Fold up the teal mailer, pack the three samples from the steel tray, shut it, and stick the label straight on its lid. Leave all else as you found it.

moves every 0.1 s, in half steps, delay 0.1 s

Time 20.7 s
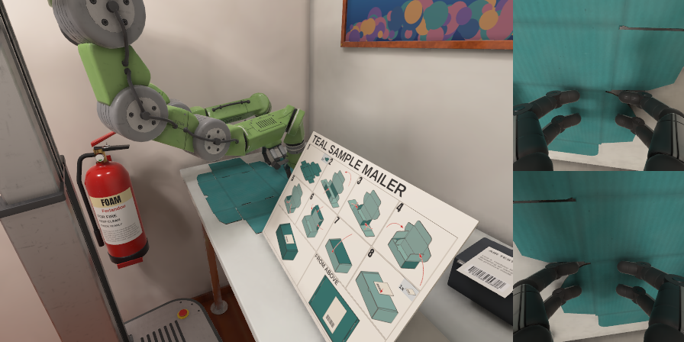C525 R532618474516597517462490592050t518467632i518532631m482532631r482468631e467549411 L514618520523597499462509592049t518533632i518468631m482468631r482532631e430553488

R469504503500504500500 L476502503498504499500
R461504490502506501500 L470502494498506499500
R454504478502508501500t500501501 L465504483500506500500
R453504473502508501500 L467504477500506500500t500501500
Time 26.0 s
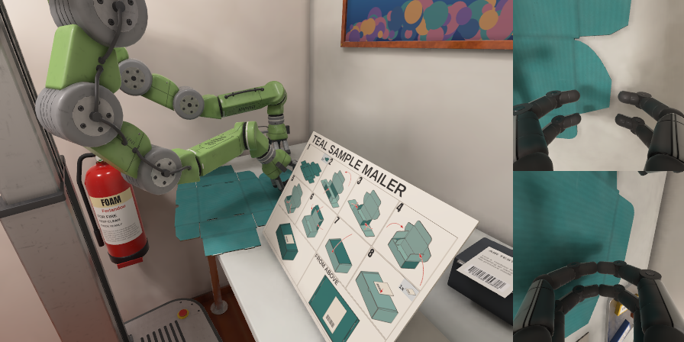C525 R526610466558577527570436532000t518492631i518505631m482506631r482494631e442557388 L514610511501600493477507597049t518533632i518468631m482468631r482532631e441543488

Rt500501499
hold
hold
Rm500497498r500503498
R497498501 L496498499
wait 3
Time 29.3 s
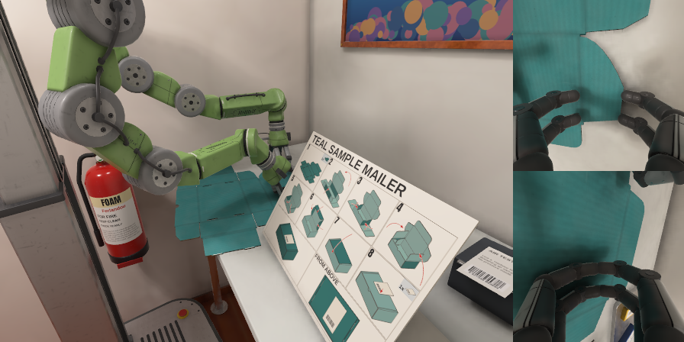C525 R526616466558577526570437533000t518495629i518505630m482507630r482497630e442558389 L516615507504599485478515596053t519537633i518468631m482468631r482536632e443542489

L508482474521500505500r500492498
L509486470529498508500t499489496r500492498
L508492467533498508500r500492499
L507496468533500508500
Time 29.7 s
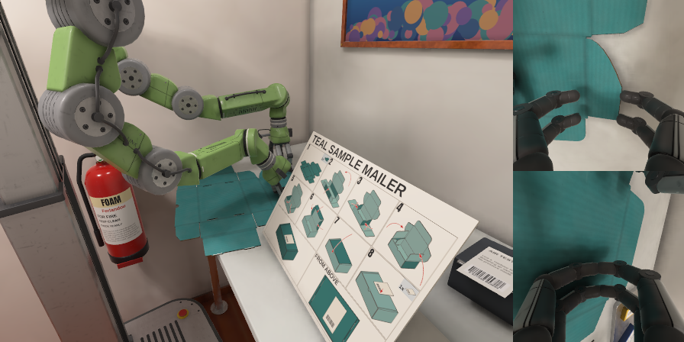C525 R526616466558577526570436533000t518495629i518505630m482507630r482497630e442558389 L516610505500600500477501597051t519535632i518468631m482468631r482534631e443543484

L509500470529500508500t500491498
L509502470526500508500
L506492473518500505500
L505482479509500501500r500497501
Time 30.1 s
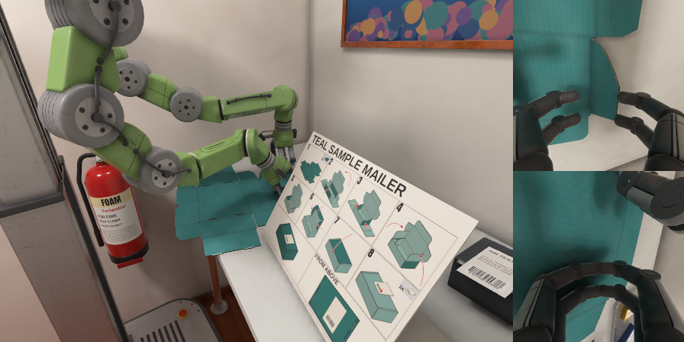C525 R526616466558577526570436533000t518495629i518505630m482507630r482497630e443558389 L517607501495597523478476595047t518531630i518468631m482468631r482530630e445542476

L503472495494500498500t500502501r500501501
L501466506481500496500t500506502r500505501
L498470511472500495500t500507503
L499474509466500493500
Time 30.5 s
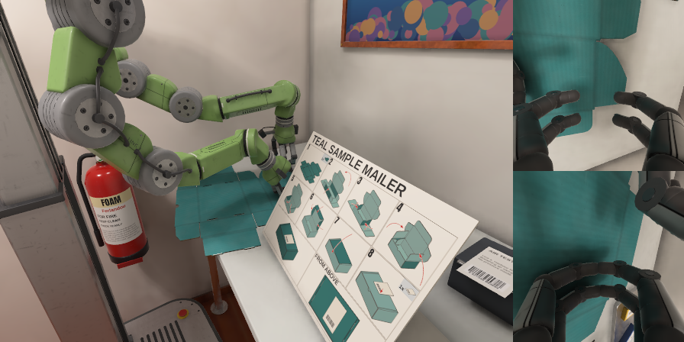C525 R526616466558577526570436533000t518495629i518505630m482507630r482497630e443558389 L518602498496598521478479595044t518528630i518468631m482468631r482529631e444542475

L501480506467500495500r500502500
Re498502496 L502482504472500495500t500501500e498500528
L502486504479500495500
L501492503485500497500
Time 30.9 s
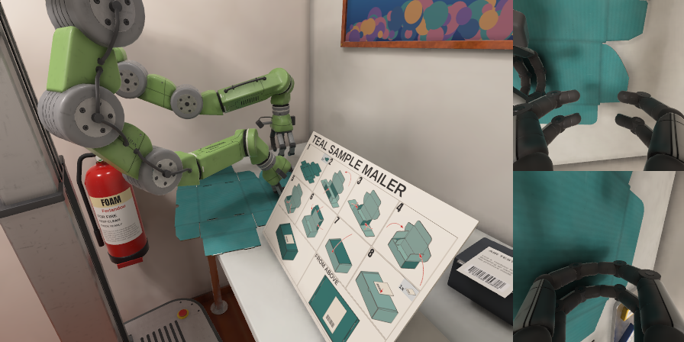C525 R526616466558577526570436533000t518495629i518505630m482507630r482497630e443557389 L518597499501600498477502597048t518532632i518468631m482468631r482532631e443541482

hold
hold
hold
hold
hold
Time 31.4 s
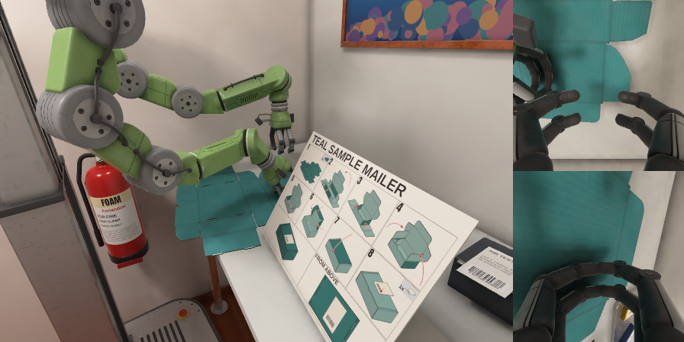C525 R526616466558577526570436533000t518495629i518505630m482507630r482497630e443557389 L518596499502600492477508597049t518533632i518468631m482468631r482533631e443541484

L503504502
hold
hold
hold
R498510496 L501502503496502499500
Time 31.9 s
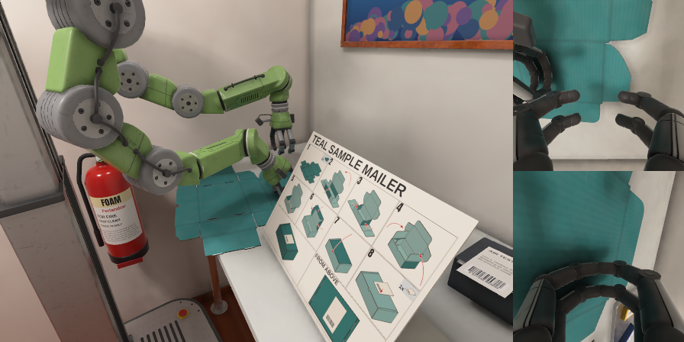C525 R526616466558577526570436533000t518495629i518505630m482507630r482497630e443557389 L518596499502600492477508597049t518533632i518468631m482468631r482533631e443541484

R492494494 L499502509491504499500
R474470492 L495504518484506499500
R451448490 L489502524476510496500
R421460487m500472477 L485502526472512495500
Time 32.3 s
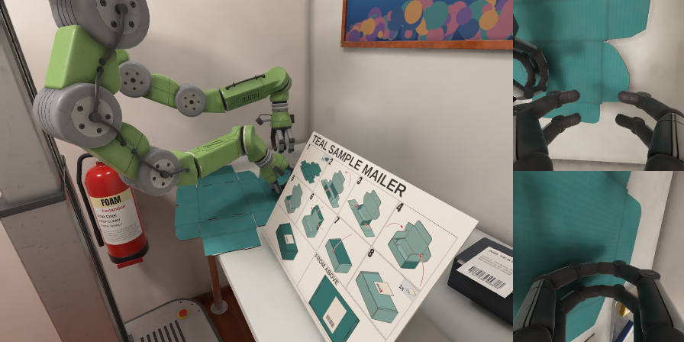C525 R523612465558577526570436533000t518495629i518504630m482506631r482496630e441557387 L518597502502598483481517597049t518533632i518468631m482468631r482533631e443541486

R398484486 L482504529469512496500
R388498486 L486506531467514495500
R390500487 L487510533470516494500
R393500487 L486524527482520495500
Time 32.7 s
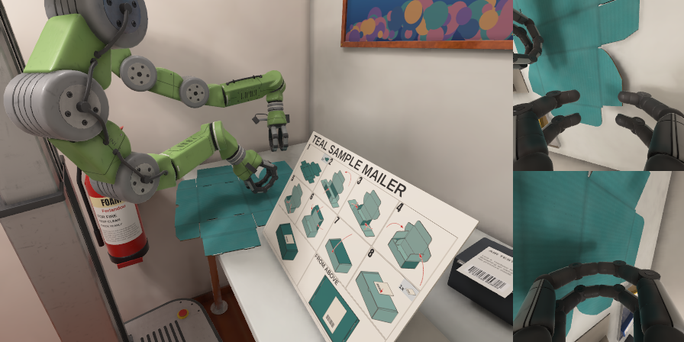C525 R501608462559576527569436532000t518495629i518504630m482506631r482496630e434555376 L515598508502592460492540591049t518533632i518468631m482468631r482533631e444536496

R391502486t500512490i500478483m500477482r500521482 L485540519495526497500
R389502485t500508493i500484488m500482487r500516487e520502463 L482548509508530498500e520470506
R389502485t500504496i500490493m500488492r500510492 L482548505516532499500e513482492
R395508486t500499499i500497497m500495496r500503496 L484546501517530497500e507496486
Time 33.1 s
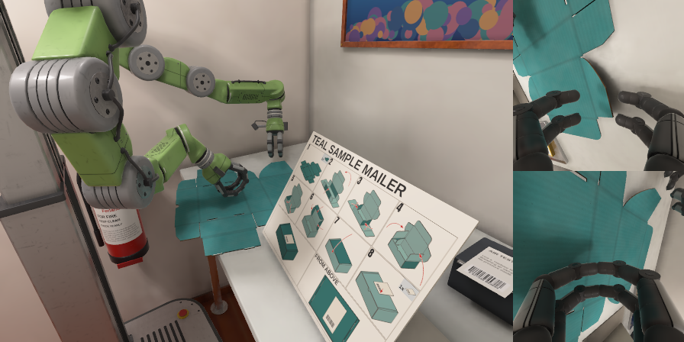C525 R478608459559576527569435532000t518494629i518504630m482506631r482496630e436553366 L511607512495591458511542590049t518533632i518468631m482468631r482533631e449529502

R409516488t500498500i500500499m500498498r500500498 L488542499517526497500e506502485
R438528491t500498500i500501499m500499498r500501499 L490530500513518499500
R467540495r500501499 L493520500508510498500
R485540497 L497508501504504498500
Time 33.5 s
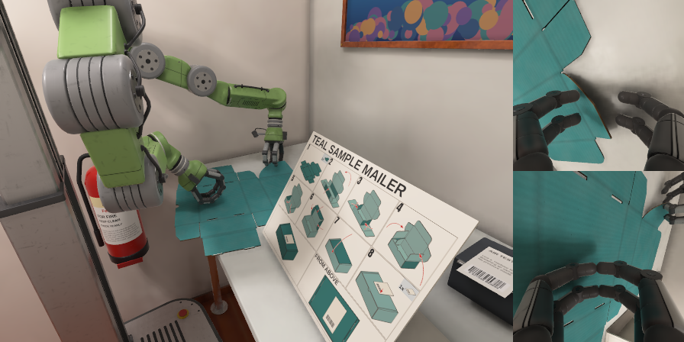C525 R462614457559576527569435532000t518491629i518505629m482507630r482494630e442554366 L509615512490594468527533590049t518533632i518468631m482468631r482533631e450529500

R489530498t500507496i500490493m500489492r500511493
R493522495t500512493i500480485m500479484r500519485
Rt500514491i500474480m500473478r500522481
Ri500474480r500522481
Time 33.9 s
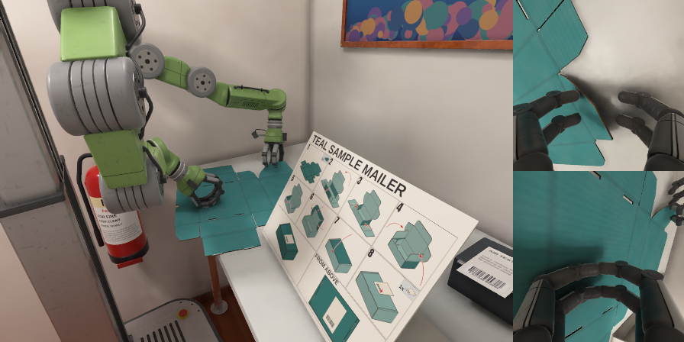C525 R461616457558577527570436532000t518495627i518506628m482508629r482498628e442554366 L509616512490595469528532590049t518533632i518468631m482468631r482533631e450529500

Rm500472480r500522481
Rt501514490i500474480
Rm500471480r500522481
Rr500523480 L497496501
Rt500514489i500473480m500471479 L496496499
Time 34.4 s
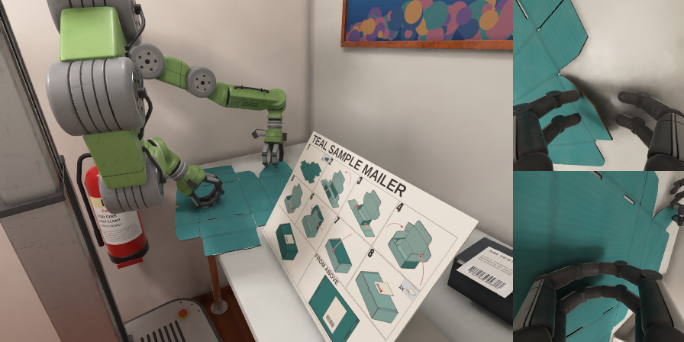C525 R461616457557577527570437533000t519496628i518506629m482508629r482498629e442555366 L509616512490595469528532590049t518533632i518468631m482468631r482533631e450529500

hold
Rm500470478r500523479
Ri500473479
hold
L499500494
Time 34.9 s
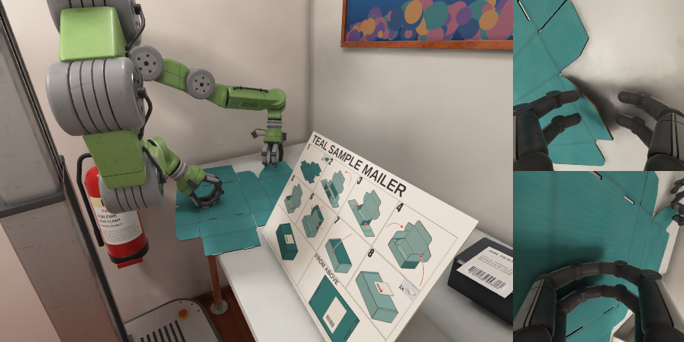C525 R461616457557577527570437533000t518496629i518505629m482508630r482498629e442555366 L509616512490595469528532590049t518533632i518468631m482468631r482533631e450530499

L500504486
L503506475500502500500
L507504466503502499500
L507502461504504498500
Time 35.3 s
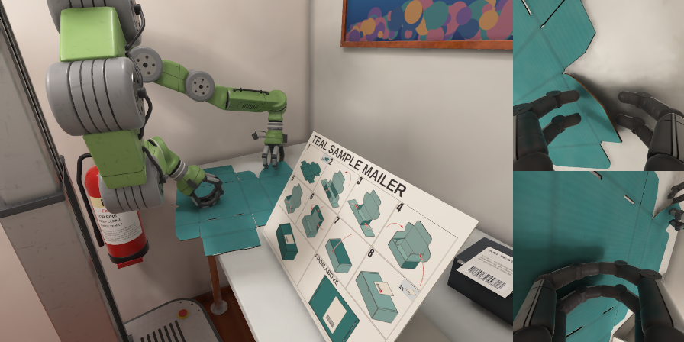C525 R461616457557577527570437533000t518496629i518505629m482508630r482498629e442555366 L509616508490595469528532590049t518533632i518468631m482468631r482533631e449532497

L504502459504504498500
L505496465504506498500
L502488472507508497500
L499478484512512496500
